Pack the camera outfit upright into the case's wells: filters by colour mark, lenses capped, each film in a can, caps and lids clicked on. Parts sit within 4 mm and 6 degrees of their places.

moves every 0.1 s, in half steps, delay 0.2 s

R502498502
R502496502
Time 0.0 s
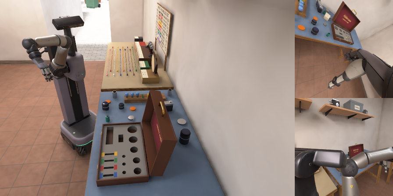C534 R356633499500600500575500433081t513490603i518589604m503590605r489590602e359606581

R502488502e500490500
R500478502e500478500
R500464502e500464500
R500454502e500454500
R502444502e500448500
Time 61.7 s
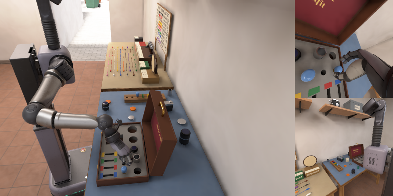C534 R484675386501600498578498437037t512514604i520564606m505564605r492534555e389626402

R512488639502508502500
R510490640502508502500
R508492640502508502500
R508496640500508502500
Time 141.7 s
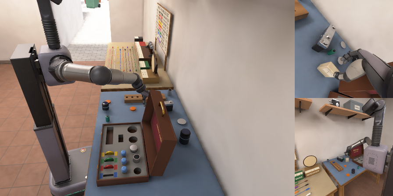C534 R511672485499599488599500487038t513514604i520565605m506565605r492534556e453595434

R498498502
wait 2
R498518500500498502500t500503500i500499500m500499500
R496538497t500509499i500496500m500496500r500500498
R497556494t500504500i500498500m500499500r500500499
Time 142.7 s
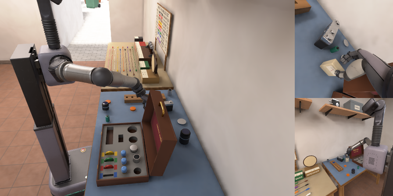C534 R511680484498599488599501488028t513521604i520561605m505562605r492534554e455598435

R498506500t500502501i500496501m500496501
Rt500504500i500495500m500495500
Rt500502500i500498500m500499500
Rt501510497i499495498m500496498r500500499
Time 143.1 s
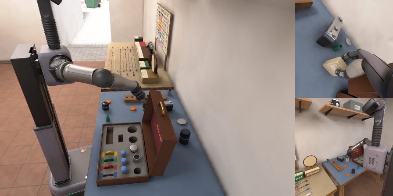C534 R511684483498599488599500488022t513522605i520557606m505557605r492534555e455599436

Rt501518494i499492497m499493497r500500498
Rt502523492i499489497m499490496r500500497
Ri499489497
Rt502521493r500500498
Rm500490496r500500498
Rr500500498
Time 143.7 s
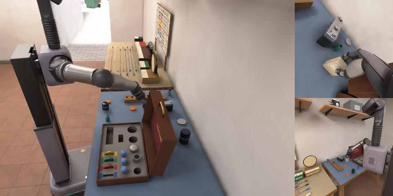C534 R511684483498599488599500488019t513524604i520556605m505556605r492534552e455600436

hold
Rr500500498
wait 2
R500490502r500501498
R499482504
R499470506
R495460505
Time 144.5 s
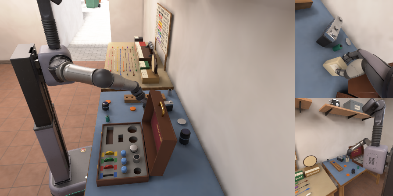C534 R511684483498599488599500488019t513524604i520555605m506556605r492534548e455599436

R483436504508500501500r500501500
R464418497518498502500
R431418485526496505500e428500406
R401434471527492508500e404530386
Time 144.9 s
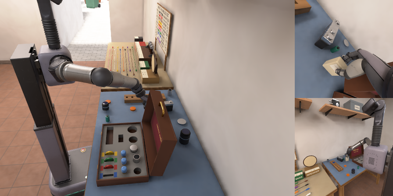C534 R510678484498599489599501488019t513524604i520555605m506556605r492535547e454597434

R390458447521488511500
R395476426515484512500
R412492404506482513500
R428500388502482512500
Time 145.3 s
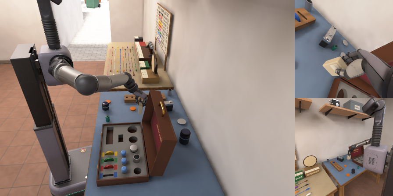C534 R496666480494600504600506492019t513524604i520555605m506556605r492536547e439600416

R444506378496482512500
R454510371494482511500
R463514368490482513500
R467518369491484511500
